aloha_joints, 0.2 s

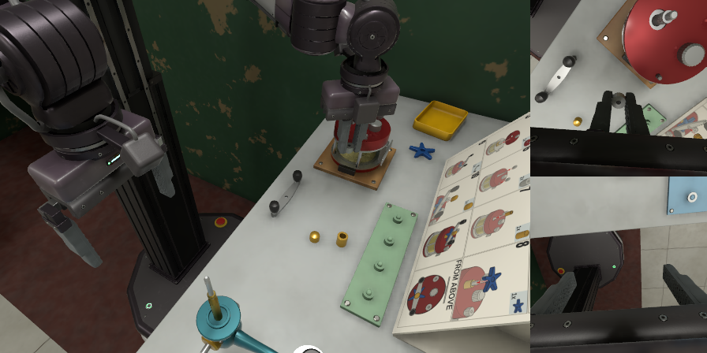R joints -49 -8 9 133 -14 -83 2, 209 -244 177, 0 0 -100, 0 -100 0, 110. L joints -7 1 -31 94 49 -87 110, 367 101 111, 0 0 -100, 79 61 0, 16. Torso joints 915. Base. Camera 485 -369 489, -39 60 -70, 86 51 -3
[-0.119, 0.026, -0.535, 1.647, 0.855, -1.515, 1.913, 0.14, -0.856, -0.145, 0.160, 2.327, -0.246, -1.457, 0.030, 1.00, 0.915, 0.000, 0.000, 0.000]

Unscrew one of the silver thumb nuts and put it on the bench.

[-0.136, 0.006, -0.576, 1.590, 0.632, -1.447, 1.725, 0.00, -0.854, -0.142, 0.158, 2.324, -0.245, -1.456, 0.032, 1.00, 0.916, 0.000, 0.000, 0.000]
